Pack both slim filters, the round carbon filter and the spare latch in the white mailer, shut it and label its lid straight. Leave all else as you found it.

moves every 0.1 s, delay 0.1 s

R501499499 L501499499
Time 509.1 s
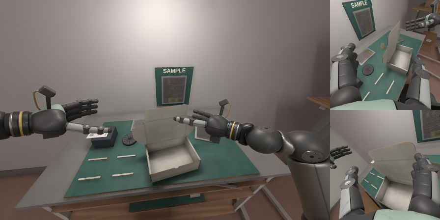C534 R523570340424516563563542566126t500425645i523574647m500574647r477574647e613615267 L441558327570535563564509424126t500576645i523426647m500426647r477426647e357586242 E503534

R501498499 L501498499
R501495499e499496500 L500495499e500495500
R500491499e499492499 L500490498e500491500
R500486498e499487499 L501486498e500487500
R501483498e500483500 L501482498e500482500
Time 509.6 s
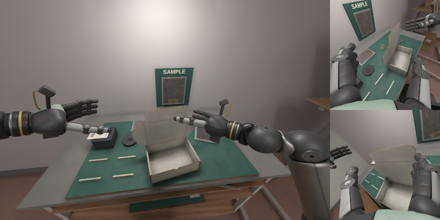C534 R523570340424516563563542565126t500425645i523574647m500574647r477574647e613615267 L441558327570535563564509424126t500576645i523426647m500426647r477426647e357586242 E503534

R501479499e500480501 L501479499e499479500
R501475499e501477503 L500476499e499476501
R500473499e501475505 L500473499e498474502
R500476499e500477502 L501475499e499476501
R501478499e500479500 L501478499e500478500
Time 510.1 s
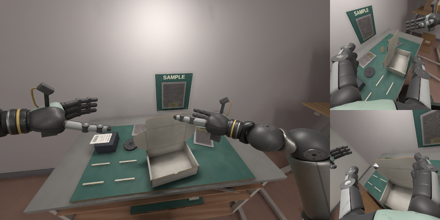C534 R523568339424516563563542566126t500425645i523574647m500574647r477574647e614615268 L441556327570535563564509424126t500576645i523426647m500426647r477426647e357586242 E503534

R501478499e500479500 L501479498e500479499
R501478498e500480500 L500478498e500479500
R501480498e499481499 L500480499e500480500
R500479499e499480500 L501479499e500479500
R500478499e500479500 L501478499e500478500
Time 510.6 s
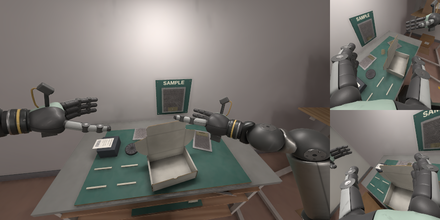C534 R523568339424516563563542565126t500425645i523574647m500574647r477574647e614615268 L441556327570535563564509424126t500576645i523426647m500426647r477426647e357586242 E503534

R501477499e500479501 L501477498e499477500
R501479498e500480500 L501478498e500479500
R501480499e499481499 L501479499e500480500
R501479499e499480500 L500479499e500479500
R501479499e500480500 L500480499e500480500
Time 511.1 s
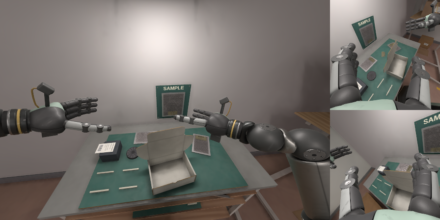C534 R523568340424516563563542565126t500425645i523574647m500574647r477574647e614615268 L441556327570535563564509424126t500576645i523426647m500426647r477426647e357586242 E503534

R500478498e500479500 L501479498e500479500
R500478498e500479500 L501478498e500478500
R501478499e499480500 L501478498e500478500
R501479499e499480499 L500478499e500479500
R501478499e500479499 L500478499e500478500
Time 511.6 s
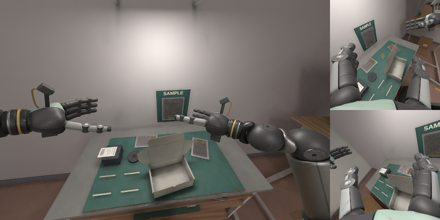C534 R523568340424516563563542565126t500425645i523574647m500574647r477574647e614615268 L441556326570535563564509424126t500576645i523426647m500426647r477426647e357586242 E503534

R501476498e500477501 L501476499e499476500
R501478498e500479501 L501477498e499477500
R500480499e499481500 L501479498e500479500
R500480499e499481500 L501480498e500480500
R501479498e500480500 L501479499e500479500
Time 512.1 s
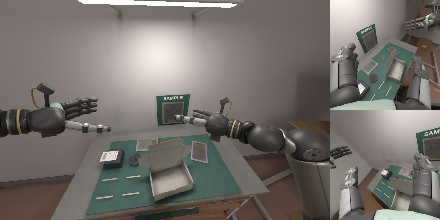C534 R523568339424516563563542565126t500425645i523574647m500574647r477574647e614614268 L441556326570535563564509424126t500576645i523426647m500426647r477426647e357585242 E503534

R501481498e499482498 L500481499e500481500
R501485499e498485495 L500485498e502485498
R501489499e498489496 L501489498e501489498
R501493498e499494499 L501493498
hold
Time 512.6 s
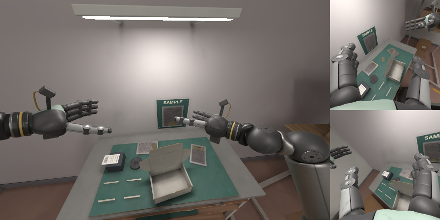C534 R523570339424516563563542565126t500425645i523574647m500574647r477574647e613615266 L441558326570535563564509424126t500576645i523426647m500426647r477426647e357587242 E503534

hold
hold
hold
hold
B501501497
B504502485
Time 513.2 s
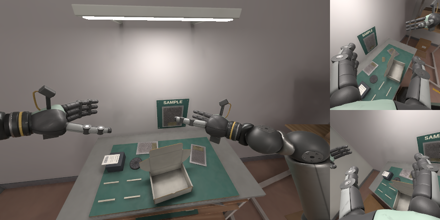C534 R523570339424516563563542565126t500425645i523574647m500574647r477574647e613615266 L441558326570535563564509424126t500576645i523426647m500426647r477426647e357586242 E503534

B508505469
R501500501 B513507453
L501500502 B516509442
B518510436
B518510435
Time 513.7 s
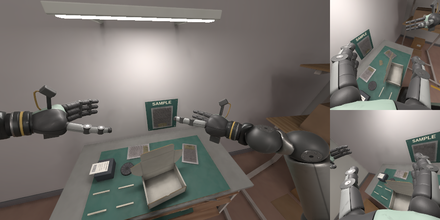C534 R523570340424516563563542565126t500425645i523574647m500574647r477574647e613615267 L441558327570535563564509424126t500576645i523426647m500426647r477426647e357586242 E503534

B516509440
B513507449
B509505463
B505503480
hold
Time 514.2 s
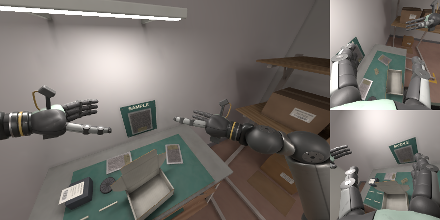C534 R523570339424516563563542565126t500425645i523574647m500574647r477574647e613615265 L441558326570535563564509424126t500576645i523426647m500426647r477426647e357586241 E503534

hold
hold
hold
hold
E501502
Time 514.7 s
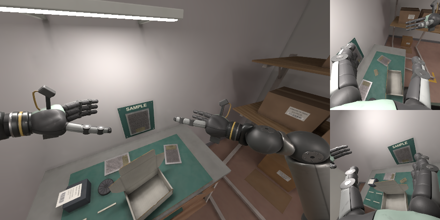C534 R523570339424516563563542566126t500425645i523574647m500574647r477574647e613615267 L441558326570535563564509424126t500576645i523426647m500426647r477426647e358586242 E503534

E509519
E524548
E538576
E545590
E541582
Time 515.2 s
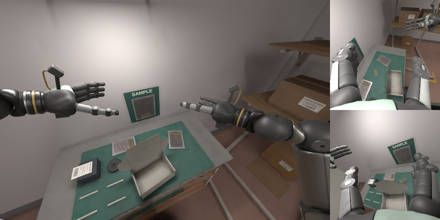C543 R531566338429516569568542560126t500425645i523574647m500574647r477574647e616612258 L449555332574535557558509419126t500576645i523426647m500426647r477426647e359583254 E508543

E527555
hold
hold
hold
hold
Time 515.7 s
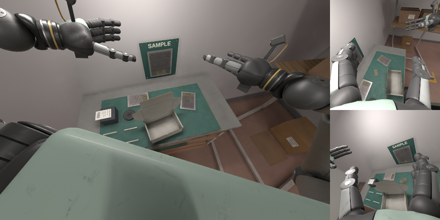C560 R546561336439516578576542550126t500425645i523574647m500574647r477574647e619606245 L464549341582535546546509412126t500576645i523426647m500426647r477426647e364577277 E516559

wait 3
Lt500504498i500495498m500495498r500495498
Lt500514492i500486493m500486493r500486493
Lt500522484i500479487m500479487r500479487
Lt500523482i500480487m500480487r500480487
Lt500517485i500483487m500483487r500483487
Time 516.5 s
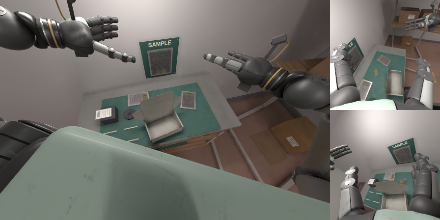C560 R547561336440516578576542550126t500425645i523574647m500574647r477574647e619606245 L464549341582535546546509412126t500586639i523414641m500414641r477414641e364577277 E516560

Lt500510491i500490492m500490492r500490492
hold
hold
R504502499499501503500 L498504503497498499500t500499501i500502501m500502501r500502501
R508506500497503507500 L496510509494495498500t500495505i500506504m500506504r500506504
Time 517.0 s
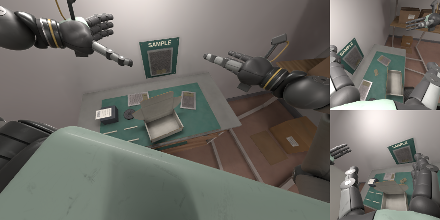C560 R547561336440516578576542550126t500425645i523574647m500574647r477574647e619606245 L464549342582535546546509412126t500602625i523399629m500399629r477399629e364577277 E516560

R513510501496505511500 L493516516491492498500t500491508i500510506m500510506r500510506
R517513502495506515500 L491521521488489497500t500489510i500511507m500511507r500511507
R519515503494506517500 L489525523487487496500t500488510i500512508m500512508r500512508
R519516503494507517500 L489528523487487496500t500487509i500511507m500511507r500511507
R518516502494507516500 L489529521488487496500t500493505i500506504m500506504r500506504
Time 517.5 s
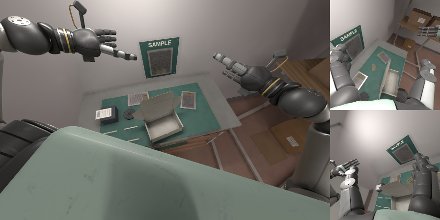C560 R555568338444509582567564538126t500425645i523574647m500574647r477574647e613615234 L459561353575540553561488422126t500591636i523413638m500413638r477413638e364579276 E516560

R519516501493508516500e479518480 L489530520488486496500t500497502i500502501m500502501r500502501
R519515500493508517500e478517482 L490531518488485496500t500494504i500501501m500501501r500501501
R518515500494507517500e479515482 L491531517488485496500t500497502
R517515500494507516500 L492531515489486496500t500497501
R518515499494508516500 L493532513489485496500i500502501m500502501r500502501
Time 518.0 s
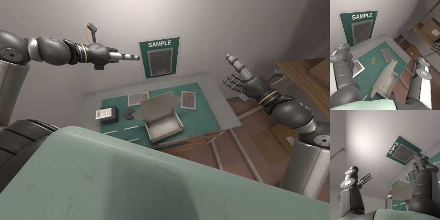C560 R564576339453504588549584522126t500425645i523574647m500574647r477574647e602624223 L454577363565547560576468443126t500583641i523417641m500417641r477417641e364581274 E516560

R517515498494508517500 L493532512489485496500
R517515498494508517500 L493532511490485496500t500501500e499495501
R517514498494508516500 L493532511490485496500e498494502
R517514497494508516500 L493533510489485496500
R516514497494509516500 L493533510490484496500
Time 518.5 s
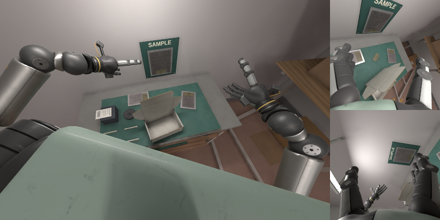C560 R574584339465502594522597506126t500425645i523574647m500574647r477574647e592629215 L449595371551555566584453474126t500583641i523419642m500419642r477419642e364580274 E516560

R516514496494509516500 L493533510490484497500
R515514495495508516500 L494533509490484496500
R515514495495508516500 L494533509490484496500
R515513496494509516500 L494533509490485496500
R515513495494509516500e483504496 L494532509490485496500e509509515
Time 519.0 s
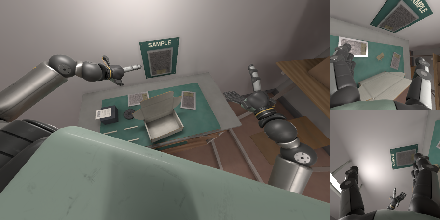C560 R584593338481504598488599493126t500425645i523574647m500574647r477574647e583632208 L445616378535566566582444513126t500583641i523419642m500419642r477419642e364576279 E516560

R515513495494509516500e483503496 L494532510490484496500
R515514494494509517500e486502496 L495533510490484497500
R515513494494509517500e488502496 L497532510490485497500
R514513494495509516500e490502497 L498532510490485497500
R513512493495509516500e491502498 L498531510490484497500
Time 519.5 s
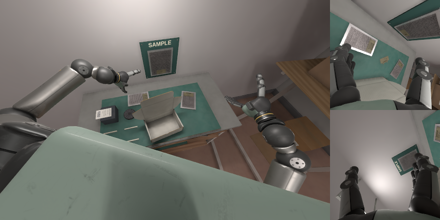C560 R592601336495512599457589487126t500425645i523574647m500574647r477574647e575634205 L442635384521576561569444546126t500583641i523419642m500419642r477419642e371587287 E516560

R513513492494509516500e492502499 L498531510490484497500
R513512492494509515500 L498529511490484498500
R512512493495509515500 L498529511490484498500
R512512493495509516500 L498528510490485498500
R511511492495509515500 L499526509490486498500
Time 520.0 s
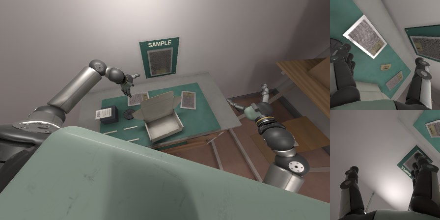C560 R599608332506522597430571489126t500425645i523574647m500574647r477574647e571634204 L440652390509587549548453574126t500583641i523419642m500419642r477419642e384598297 E516560

R507507494497506509500 L500515505494491499500
L500504501
hold
L500498498500500500500
hold
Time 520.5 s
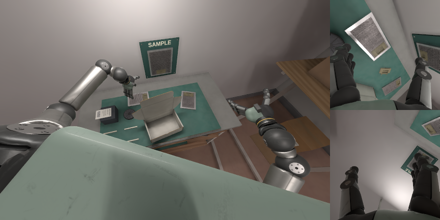C560 R602611331510526596422562491126t500425645i523574647m500574647r477574647e570635203 L439658393506590543539458582126t500583641i523419642m500419642r477419642e391601302 E516560

L501499499
hold
hold
R501498497 L500498498
L500498497
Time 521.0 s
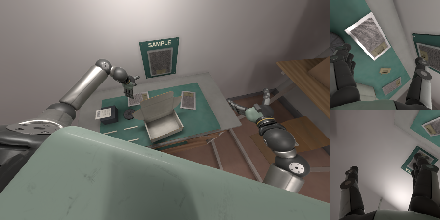C560 R602611331510527596422562491126t500425645i523574647m500574647r477574647e570635203 L440658392506590543539458582126t500583641i523419642m500419642r477419642e391601302 E516560

hold
hold
hold
R505505495498504507500 L500510504495493499500
R509510492496508514500 L500521508491487498500
R510513492495510516500 L500525509489485498500
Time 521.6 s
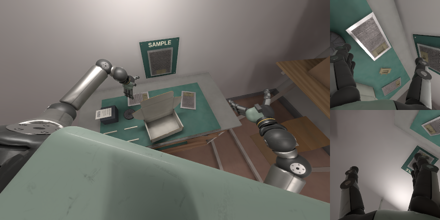C560 R602611330511527596421561491126t500425645i523574647m500574647r477574647e570634203 L439659392505590542537459583126t500583641i523419642m500419642r477419642e393602303 E516560

R509513491495511515500 L499524508489484498500
R508512490495511515500 L499522506489484498500
R508512489496511515500 L499520504489485498500
R507512489496511515500e499500503 L500517503489485499500
R506513489496511515500e500500504 L500516502489485499500
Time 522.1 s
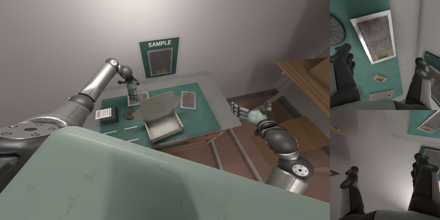C560 R607618326519540590406535504126t500425645i523574647m500574647r477574647e569634202 L439672396500597523510477597126t500583641i523419642m500419642r477419642e408602314 E516560

R506513489496511515500e501501504 L500514501489486499500
R505514489496512515500e501501503 L500513499490487499500
R504514489497512515500 L499509498492489499500
R502514488497512514500 L499505497495492499500
R501514487497513514500 L499501498498496500500
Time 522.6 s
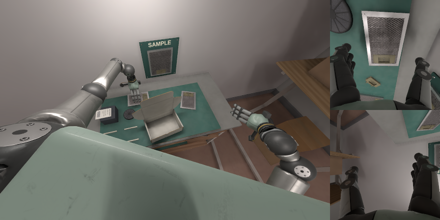C560 R610627319524553581403505525126t500425645i523574647m500574647r477574647e569635203 L439682397500600501482499598126t500583641i523419642m500419642r477419642e422596325 E516560

R501515487497513514500
R500516488497513513500
R499517488498514513500
R497518487498514513500
R497518487498514513500
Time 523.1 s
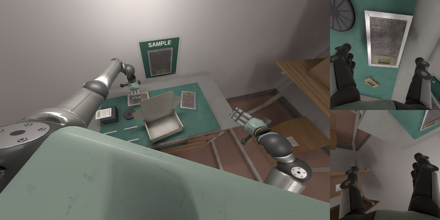C560 R610636313528563572414483548126t500425645i523574647m500574647r477574647e564635203 L439682397500600499478501598126t500583641i523419642m500419642r477419642e423595326 E516560

R496517487498514513500
R495518487499514513500
R494519486499515512500
R493519486499515512500
R493518485499515512500e480496491
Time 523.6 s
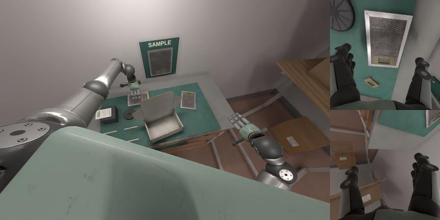C560 R608647306530572562437466570126t500425645i523574647m500574647r477574647e552635201 L439682397500600499478501598126t500583641i523419642m500419642r477419642e423595326 E516560

R492518486499515512500e487495486
R492519485499515511500e497493479
R491519484499515511500
R490519484499516511500
R490519484500516511500e513492477 L501498498
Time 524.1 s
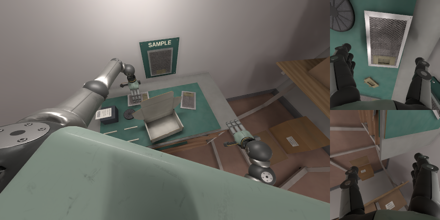C560 R604658299530580553468457584126t500425645i523574647m500574647r477574647e546632192 L439682397500600499478501598126t500583641i523419642m500419642r477419642e424595326 E516560

R489520484500516511500e510493481
R488519485500516510500e511493484
R488518486499516509500e512494487
R489516487499515509500e509496491
R491513489500512507500e506497494
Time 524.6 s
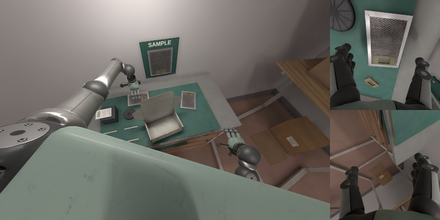C560 R598668291528585544503454589126t500425645i523574647m500574647r477574647e552628181 L439682397500600499478501598126t500583641i523419642m500419642r477419642e423595326 E516560

R495509492500508505500e503498497
R497504495e501500500
Re500501501
hold
hold
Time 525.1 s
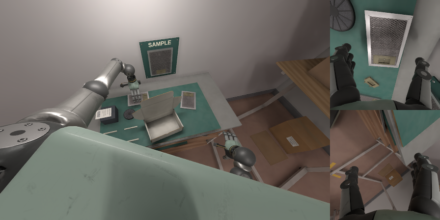C560 R595672288526588540519455587126t500425645i523574647m500574647r477574647e553626179 L439682397500600499478501598126t500583641i523419642m500419642r477419642e423595326 E516560

L500507499
L501516499500501500500
L502524499
L501528500
R501500499 L501526500
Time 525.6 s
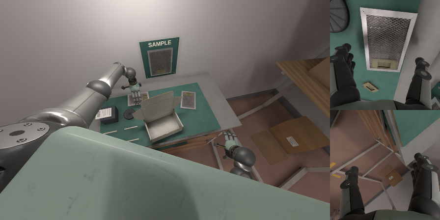C560 R595672288526588540518455587126t500425645i523574647m500574647r477574647e553626179 L439689397500600499479501598126t500583641i523419642m500419642r477419642e427595327 E516560

L500520500e516499503
L500514499e511501501
L500511497e508502500
L500508499e505503499
L500506499e504503499
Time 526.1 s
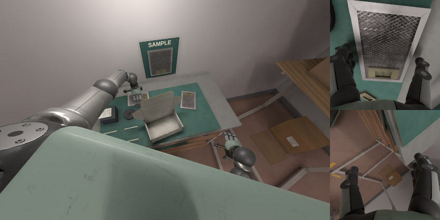C560 R595673288526588540518455587126t500425645i523574647m500574647r477574647e553626179 L440700397500600499479501598126t500583641i523419642m500419642r477419642e434594328 E516560

L501503498e503502499
Le502500500
hold
hold
L500501499e500503498
L500502499500500500500e500505497
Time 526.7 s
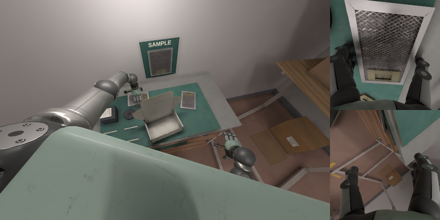C560 R595673288526588540518455587126t500425645i523574647m500574647r477574647e553626179 L440702397500600499480501598126t500583641i523419642m500419642r477419642e435595328 E516560

Li500501501m500501501r500501501e500504498
hold
hold
hold
L500500498t500497502i500503502m500503502r500503502
L500499499t500494503i500506503m500506503r500506503
